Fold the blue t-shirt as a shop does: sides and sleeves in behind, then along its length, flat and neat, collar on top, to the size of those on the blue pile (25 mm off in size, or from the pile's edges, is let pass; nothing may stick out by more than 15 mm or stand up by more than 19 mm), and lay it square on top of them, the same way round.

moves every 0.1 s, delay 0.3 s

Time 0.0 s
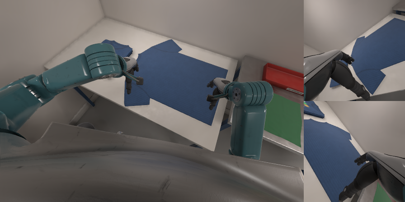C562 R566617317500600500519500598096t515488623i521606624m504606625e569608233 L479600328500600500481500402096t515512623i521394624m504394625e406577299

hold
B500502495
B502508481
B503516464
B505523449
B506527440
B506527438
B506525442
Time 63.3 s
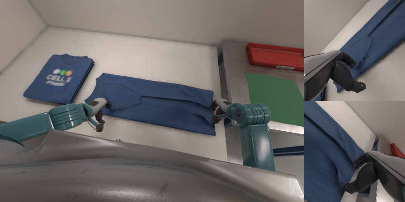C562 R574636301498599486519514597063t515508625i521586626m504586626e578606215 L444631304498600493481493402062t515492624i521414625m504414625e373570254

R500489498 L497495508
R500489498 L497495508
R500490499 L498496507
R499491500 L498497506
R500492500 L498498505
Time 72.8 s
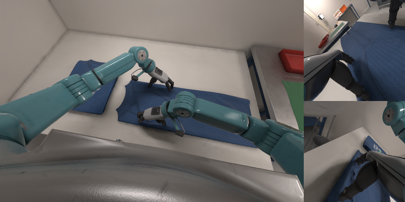C562 R499637294500600500402500519096t515488623i521606624m504606625e589588264 L510637342500600500402500519096t515512623i521395624m504394626e435583303

R500507500 L500507500
R500505500 L500505500
Rm501500500
Rt501500500 Lm500500499
Rm501500501
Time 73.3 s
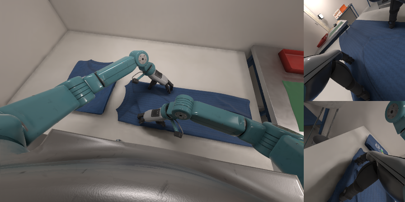C562 R499642294499600500402499519096t515487623i521606624m504606625e589589263 L511641342500600500402500519096t515512623i521395624m504394626e436584302

Rt500501500
hold
Lm500499500
Lt501501500
Rt500502500
Lm500500501
Ri501500500
Rt500502501m500501501
Rt501503501i500499500
Rt501504501i500498500
Ri500497500
Ri500496501
Ri500496501m499500500
Ri499495502
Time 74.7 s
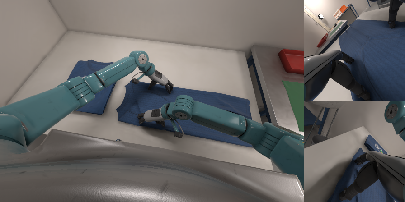C562 R499641294499600501402499519096t516491623i521603624m504607626e589589263 L511641342500600500402500519096t516513623i521395624m504394626e436584302

Ri499494502
Ri499494502 Lm500500499
Ri500494501
Ri500494501
hold
Rm500501500
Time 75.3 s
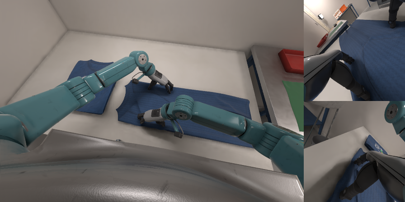C562 R499641294499600501402499519096t516491623i520597626m504606626e589589263 L510641342500600500402500519096t516513623i521395624m504394625e436584302

Lm500500501
Rt500501500
Ri501496501
hold
Rt500501500m501501499
Ri500496501
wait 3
Rm500500501
hold
Ri500497501
Rt500501500i500497500
Ri500498500m499500500
hold
Ri500499500
hold
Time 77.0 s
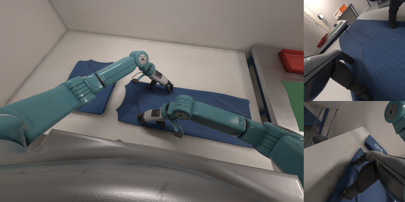C562 R499641294499600500402499519095t516492623i521597626m504606625e589589263 L511641342500600500402500519096t516513623i521395624m504394625e436584302

hold
Ri501498500 L500501501
Ri501497501 L500501502
L501501504
Ri500496501m500500501 L501501505m500500499
L501501506
L501501507
L501500507t499499500
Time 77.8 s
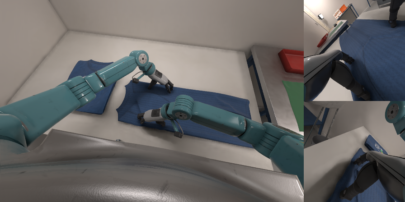C562 R499641294499600501402499519095t516492623i521597626m504606625e589589263 L511641343500600500402500519096t516513623i521395624m505394625e437583303

Rm500501500 L501500508m500500501
L501500508
L502501507m499500501
L501501507
L501501507
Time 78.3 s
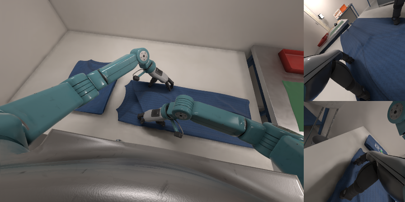C562 R499641294499600501402499519094t516492623i521596626m504606626e589589263 L511641347500600500402500520096t515512623i521395624m505393625e440582304

L501501506m499501500
L501501505m499501500
Rt501501500m500501499
L500501502
hold
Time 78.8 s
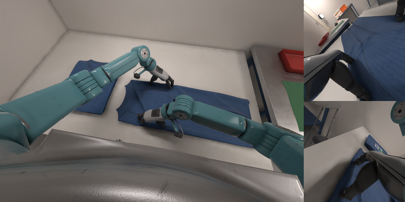C562 R499641294499600501402499519094t515492623i521596626m504606626e589589263 L512641350500600500402500520096t515512623i521395624m505394625e443580306

Rt501500500m500501500 Lt500501500m498501500
hold
hold
hold
Rm500501501
Ri501496501
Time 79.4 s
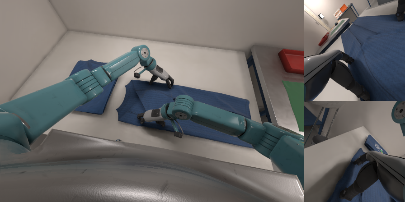C562 R499641294499600500402499519095t516492623i521596626m504606625e589589263 L512641350500600500402500520096t515513623i521395624m504394625e444580306

hold
Lm500500501
Ri500496501m500501500
hold
Ri500497500
hold
Ri500498500
Lm500500499
hold
Rt500501500i500497501
Rm499501499
Ri500496501
Lt500499500
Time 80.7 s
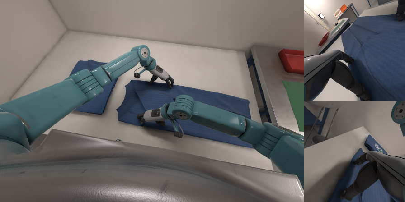C562 R499641294499600501402499519095t516492622i521596626m504606625e589589263 L512641350500600500402500519096t515513623i521395624m504394625e444580306

Ri500497500 Lm499500501
Li500499500
hold
Rm500501501
hold
Ri500496501m500500501 Li500499500
Rt501500500
Ri501495501
hold
